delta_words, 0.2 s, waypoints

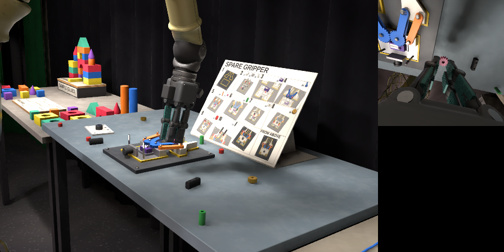R -38 304 1087, -18 98 -12, 54 -1 -84, 18. Base. Camera 408, 1 25 97, 100 -2 0

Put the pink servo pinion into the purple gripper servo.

R left 39 up 13 away 41 cw 4 tipleft 1 close 18 B500500500
